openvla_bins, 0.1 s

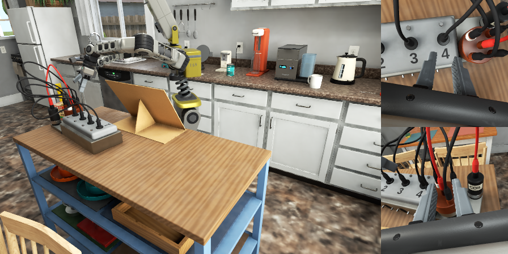R -656 -268 1440, -30 67 -68, -94 -11 31, 25. L -571 -198 1296, -38 91 18, -46 -35 81, 25. Base. Camera 1471, -3 -91 -41

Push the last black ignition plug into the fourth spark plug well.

129 110 127 129 134 128 57 135 112 126 128 128 128 57 128 128 128
